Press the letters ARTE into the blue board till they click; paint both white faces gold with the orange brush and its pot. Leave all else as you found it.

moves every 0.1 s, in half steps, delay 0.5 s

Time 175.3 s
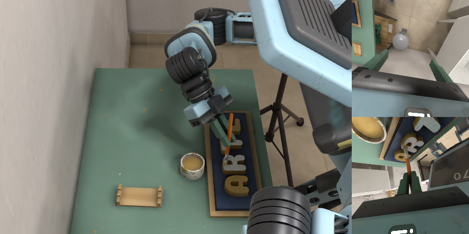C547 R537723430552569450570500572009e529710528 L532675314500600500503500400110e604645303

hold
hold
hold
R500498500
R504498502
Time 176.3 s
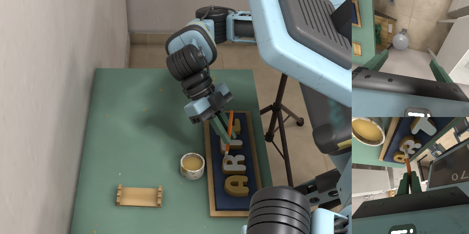C547 R538723432552569450570500572009e530710530 L532675314500600500503500400110e604645303

R524502509
R512504504
hold
R502502500
hold
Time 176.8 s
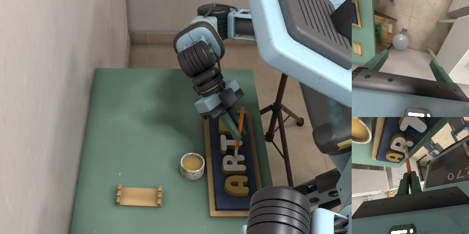C547 R545722434551570450570500572009e532710533 L532675314500600500503500400110e604645303

R500500500
hold
hold
hold
R500502500
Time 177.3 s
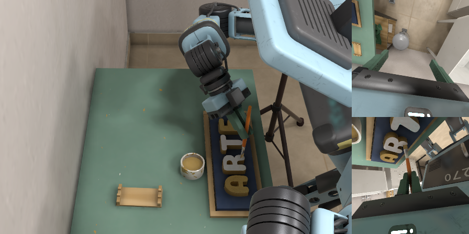C547 R549723436552569450570500572009e533711535 L532675314500600500503500400110e604645303

R504502504
R508502508
R500502500
R488502490500500498500
R482502484
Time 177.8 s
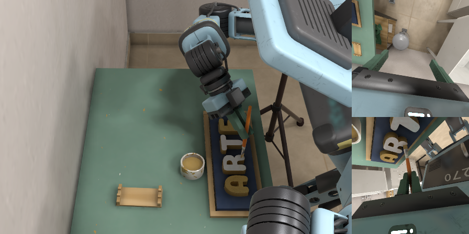C547 R549723436552569450570500572009e533711535 L532675314500600500503500400110e604645303

R484502486
R496502498
R508502510
R514502518
R514502516
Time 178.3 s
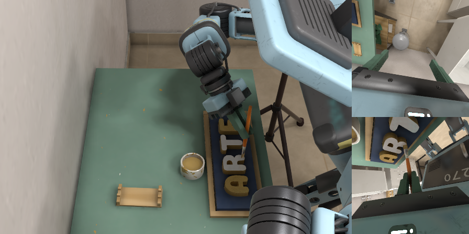C547 R548723435552569450570499572009e533711535 L532675314500600500503500400110e604645303

R502502502
R488502488
R478502479
R477502477
R476502479
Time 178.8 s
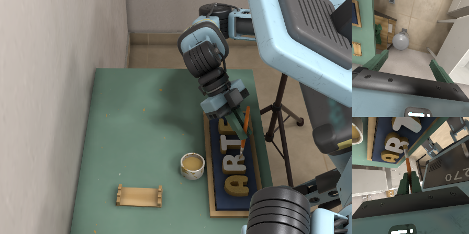C547 R548723436552569449570500571009e533711536 L532675314500600500503500400110e604645303

R480502482
R496502494
R512502510
R520502520
R521502523
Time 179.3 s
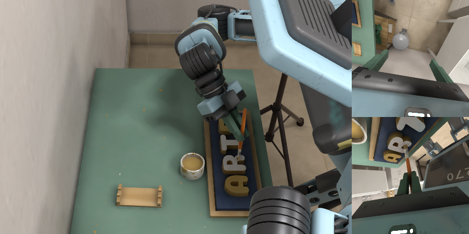C547 R545723433552569450570499572009e531711532 L532675314500600500503500400110e604645303

R523502523
R520502518
R504502504
R488502488
R480502480
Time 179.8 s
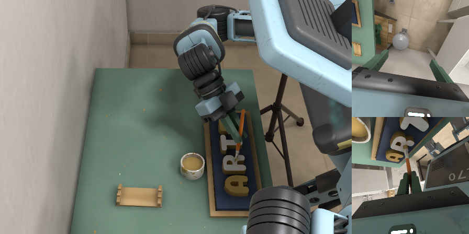C547 R545723433552569449570500571009e532711533 L532675314500600500503500400110e604645303

R479502477
R479502477
R480502482
R494502496
R510502510
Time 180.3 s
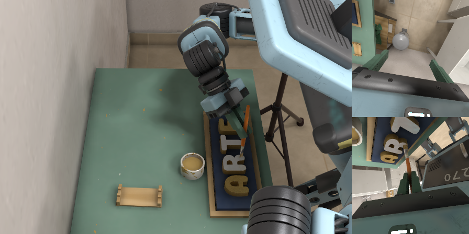C547 R547723436552569450570499572009e533711535 L532675314500600500503500400110e604645303

R520502520
R523502523
R521502523
R518502518
R504502504
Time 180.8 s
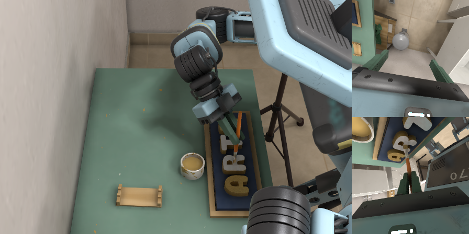C547 R543723431552569450570499572009e530711531 L532676314500600500503500400110e604645303

R490502490
R482502482
R478502479
R478502479
R480502482
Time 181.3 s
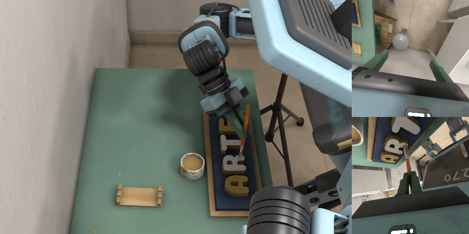C547 R548723437552569449570500571009e533711536 L532675314500600500503500400110e604645303

R494502494
R510502510
R518502518
R520502520
R522502521
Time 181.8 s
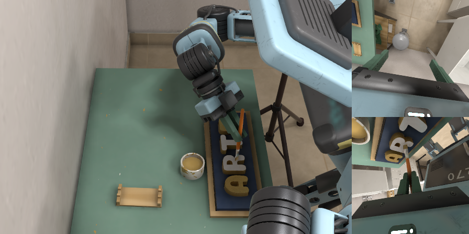C547 R543723432553569450570499572009e531711531 L532675314500600500503500400110e604645303

R518502518
R504502504
R490502490
R482502482
R480502480
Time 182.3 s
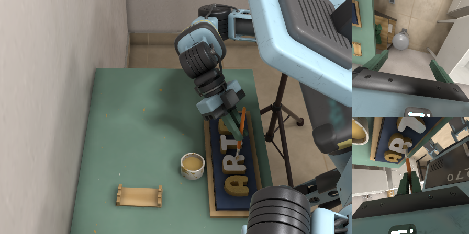C547 R546723435552569449570500571009e532711534 L532675314500600500503500400110e604645303

R480502480
R482502484
R494502496
R508502508
R516502516
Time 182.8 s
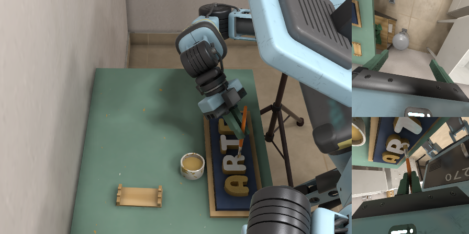C547 R546723435553569450570499572009e532711534 L532675314500600500503500400110e604645303

R520500520
R520500520
R516502516
R502502502
R490502490
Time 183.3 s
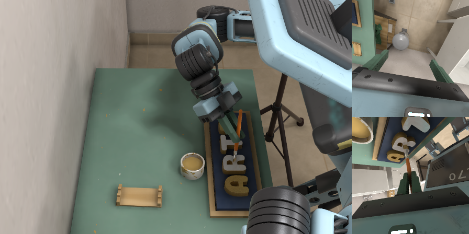C547 R543723433552569449570500572009e531711532 L532676314500600500503500400110e604645303

R482502484
R482502482
R488502488
hold
hold
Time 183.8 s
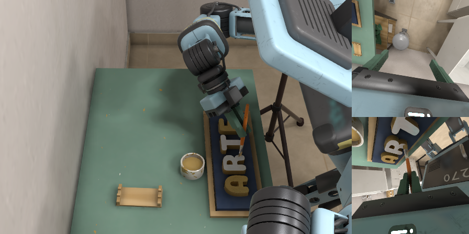C547 R547723437552569450570499572009e533711535 L532675314500600500503500400110e604645303

R496502498
R490502490
R486502486498500502500
R494502496
R508502508
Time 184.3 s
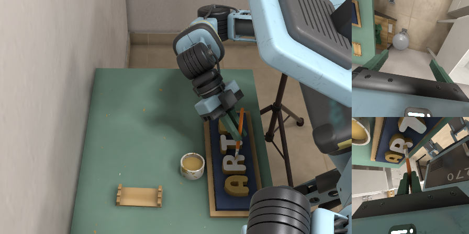C547 R544723434553569450570499572009e532711533 L532675314500600500503500400110e604645303

R514502516
R518502518
R518502516
R514502514
R502500504
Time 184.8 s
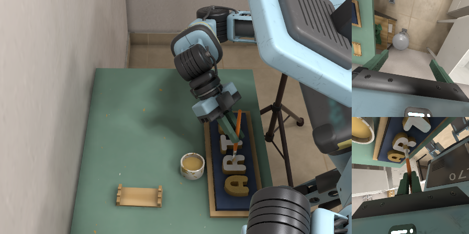C547 R543723433552569450570500572009e531711532 L532676314500600500503500400110e604645303

R490502490
R484502484
R484502482
R484502482
R484502484
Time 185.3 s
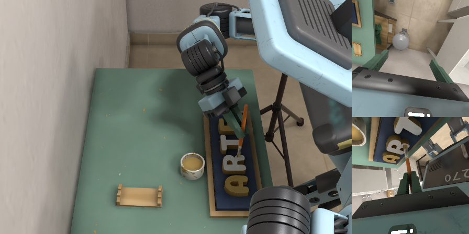C547 R547723437552569449570501572009e533711536 L532675314500600500503500400110e604645303

R496502496
R510502510
R516502518
R516502516
R502502506
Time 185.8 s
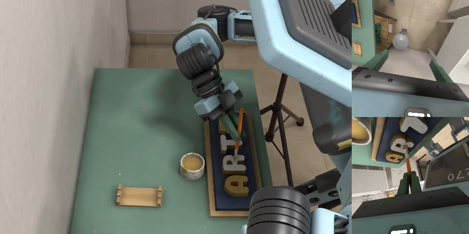C547 R543723433552569450570500572009e531711532 L532675314500600500503500400110e604645303

R486502494
R478502487
R480502490
R490502498
R500502506
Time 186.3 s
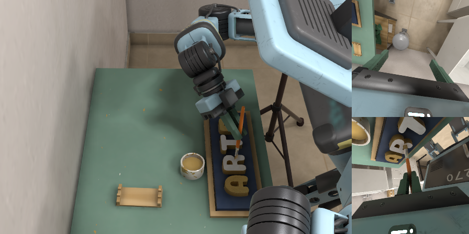C547 R545723435552569449570501572009e533711535 L532675314500600500503500400110e604645303

R506502512
R506502512
R500502504
R492502494
R486502488
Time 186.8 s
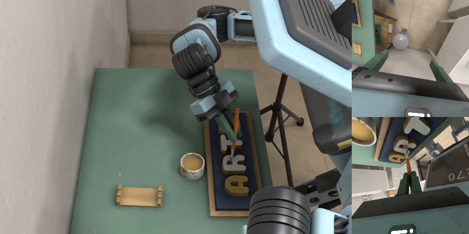C547 R541723434552569449570500572009e531711532 L532675314500600500503500400110e604645303

R486502488
R496502498
R506502508
R510502514
R510500514
